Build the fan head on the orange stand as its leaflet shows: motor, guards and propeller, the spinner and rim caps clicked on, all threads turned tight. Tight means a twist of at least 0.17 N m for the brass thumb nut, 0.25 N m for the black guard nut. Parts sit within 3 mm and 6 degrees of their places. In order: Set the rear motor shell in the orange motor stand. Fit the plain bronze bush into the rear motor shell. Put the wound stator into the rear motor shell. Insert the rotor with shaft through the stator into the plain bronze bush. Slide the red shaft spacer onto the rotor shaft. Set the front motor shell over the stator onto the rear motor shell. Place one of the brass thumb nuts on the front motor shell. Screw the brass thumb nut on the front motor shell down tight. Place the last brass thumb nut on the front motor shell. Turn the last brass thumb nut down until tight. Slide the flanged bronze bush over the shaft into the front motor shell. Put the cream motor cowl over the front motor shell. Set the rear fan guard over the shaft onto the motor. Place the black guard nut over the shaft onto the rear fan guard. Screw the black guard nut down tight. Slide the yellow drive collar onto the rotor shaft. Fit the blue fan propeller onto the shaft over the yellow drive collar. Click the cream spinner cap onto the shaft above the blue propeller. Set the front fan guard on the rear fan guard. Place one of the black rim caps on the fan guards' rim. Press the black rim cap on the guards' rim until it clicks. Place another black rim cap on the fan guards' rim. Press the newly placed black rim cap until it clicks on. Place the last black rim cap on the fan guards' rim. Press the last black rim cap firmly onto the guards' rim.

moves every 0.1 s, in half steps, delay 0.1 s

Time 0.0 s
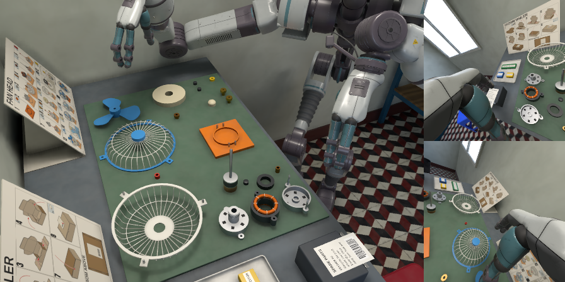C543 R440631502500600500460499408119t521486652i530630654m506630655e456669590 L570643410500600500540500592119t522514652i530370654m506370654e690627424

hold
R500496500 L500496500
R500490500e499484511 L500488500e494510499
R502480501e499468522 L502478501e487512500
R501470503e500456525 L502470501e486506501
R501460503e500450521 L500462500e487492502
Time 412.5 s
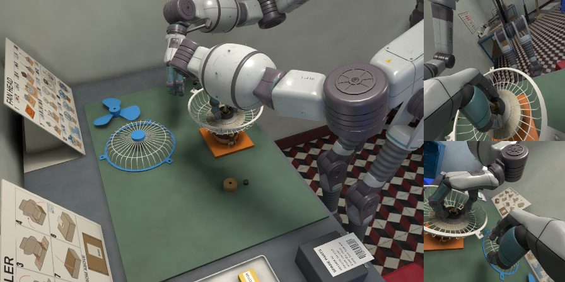C543 R467667506497598480482480404028t521534653i533582654m509583654e553650611 L506674481500600502421501439041t522477653i534415655m509415654e566603396

L496500498t500501500i499499500m500499500
hold
Lt499501500i500500499m500500499
Lt500502500i500499500m500499500
Lt500505500i500495500m500495500
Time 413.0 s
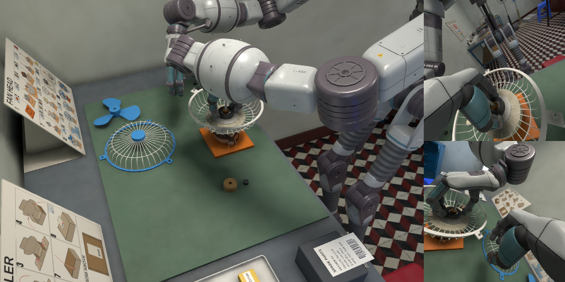C543 R467668506497598480482480404028t521534653i533582654m509583654e553650611 L506674481500600500415500447046t522478653i534412655m509412654e563602400

Lt499507500i500489500m500489500
Lt499504500i499488499m500489499
Lt499501500i500495499m500495500
Lt500498500
Lt500497500i500502500m500502500
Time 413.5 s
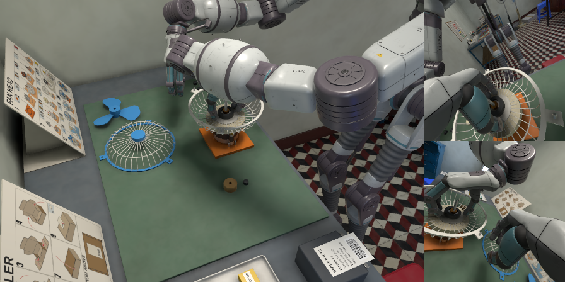C543 R467668506497598480482480404028t521534653i533582654m509583654e553650611 L506674481500600500415500447061t522483653i534401654m509402655e563602401

Li500502500m500501500
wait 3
L500500500500498500500
L500500500500486500500e507498488
L500500500500466500500
L500500500500436500500e536508445
L501500498500412500500
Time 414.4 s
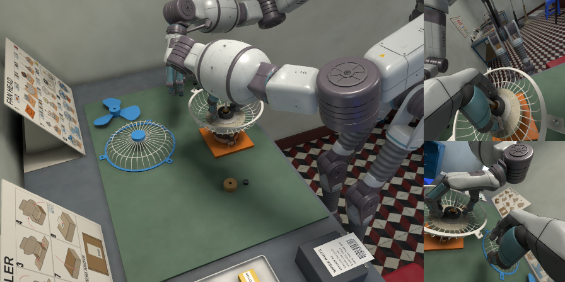C543 R467668506497598480482479404028t521534653i533582654m509583654e553650611 L506674481500600499422500438058t522481653i534403654m509402654e564602398

L502498496502400501500e567512413
L501498498504398502500
L500498500504404502500e564496423
L502500501504410500500
L500500500504418502500
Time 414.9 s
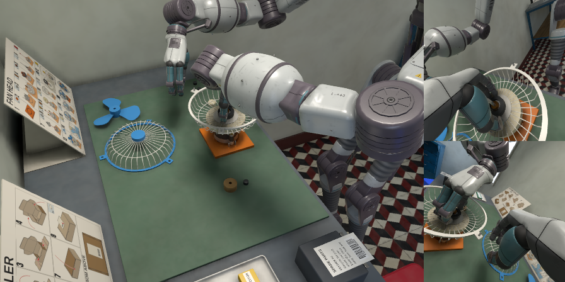C543 R467668505497598480482480404028t521534653i533582654m509583654e553650611 L506674481500600498493498400058t522481653i534403654m509402654e579604380

L500500500504426502500
L502500501502432501500e531502471
L502500501502432501500
L500500500501432503500
L500500500501432503500
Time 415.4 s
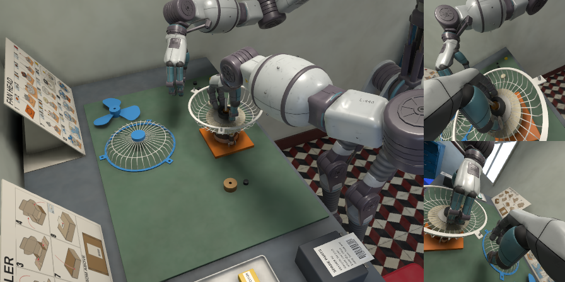C543 R467668506497598480482480404028t521534653i533582654m509583654e553650611 L506674481501600500555499417058t522481653i534403654m509402654e587603371

L500500500499428502500
L500502500499420502500
L500498500499414502500
L500500500499406502500e490568549
L500500500497400501500
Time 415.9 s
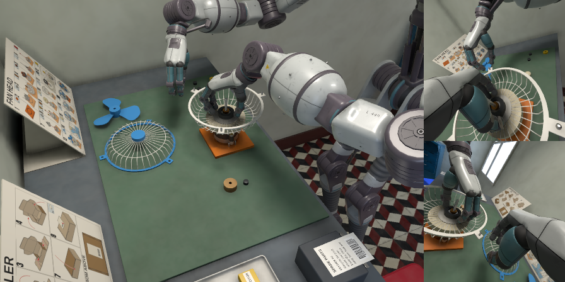C543 R467668505497598480482480404028t521534653i533582654m509583654e553650611 L506674481501600501595499469058t522481653i534403654m509402654e591616374

L499500502497396501500
L499500502496402500500t500499500i500501500m500502500e460558592
L499500502495436502500t500495500i500505500m500505500
L500500500495474502500t500492500i500508500m500508500
Lt500501500i500510500m500510500
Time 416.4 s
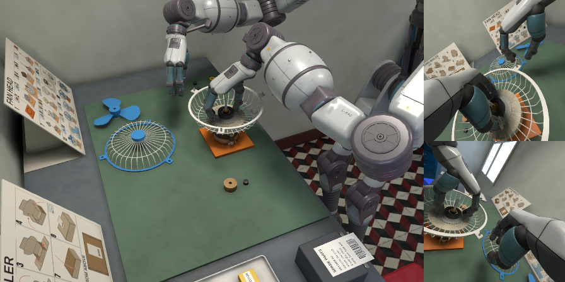C543 R467668506497598480482480404028t521534653i533582654m509583654e553650611 L505674481500600502589499546056t522480653i534404654m509405654e584630391

Li500510500m500510500
L498500499498500499500t500496500i500499500m500499500
Lt500488499i499498500m500499499
Lt501481498i499501499m500501498
L500500500500502500500t501482497i499504499m500504498
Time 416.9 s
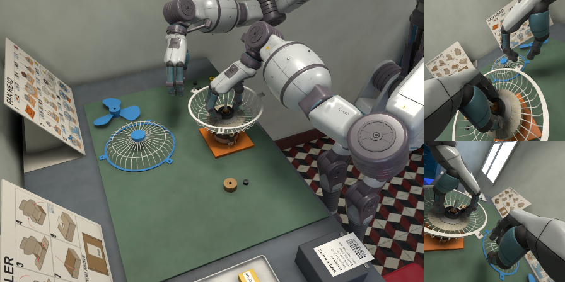C543 R467668505497598480482480404028t521534653i533582654m509583654e553650611 L505674481500600500588500548047t522479653i534412654m509412654e584631392

L499500497500518500500t501481497i500508499m500508498
L496500498500538500500
L496500498500566500500e522456437
L498502499500588500500t501481496
L497502496502602501500e533432418
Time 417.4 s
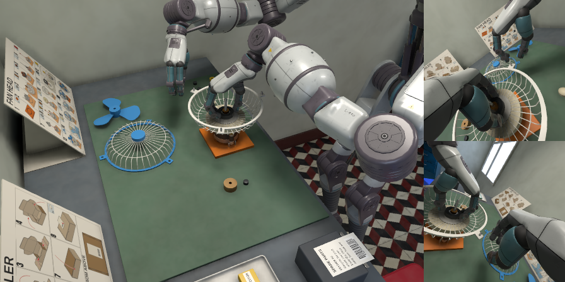C543 R467668506497598480482479404028t521534653i533582654m509583654e553650611 L506674482501600499597500524042t521476653i534414654m509413654e586626386

L498502499504602502500
L496500498504594500500
L498502499503586499500e499430463
L498502499503580499500
L498502499503572499500e478430490
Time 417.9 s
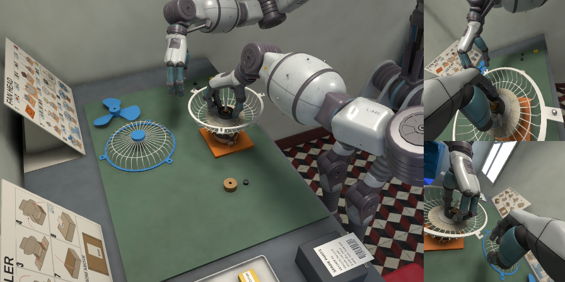C543 R467668505497598480482480404028t521534653i533582654m509583654e553650611 L506674481500600498583499444042t522476653i534413655m509413654e590609372

L498500499504566497500
L497500501504566497500
L497502501503566499500
L497500501503566499500
L497500501501570498500e479550539
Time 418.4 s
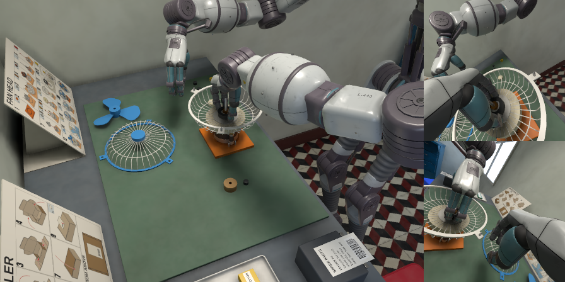C543 R467668506497598480482480404028t521534653i533582654m509583654e553650611 L506674481499600500536500407042t523476653i534413655m509413654e584599372

L497502501500582500500e471558555
L497502501500592500500
L497502501498600499500
L499502502498602499500
L499502502498604499500e429482591
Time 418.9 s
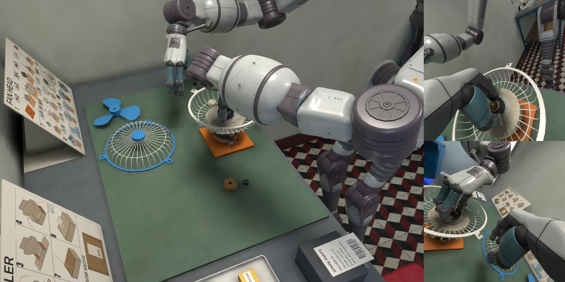C543 R467667505497598480482480404028t521534653i533582654m509583654e553650611 L506675481499600501465500406042t523475653i534412655m509412654e575607385

L499502502498598499500t499487498i499506498m500506498
L499502502496564498500t500496500i500502500m500502500
L501502503496526498500t500501500i500500501m500499500
Li500499500
L500502500t499500500m500499500
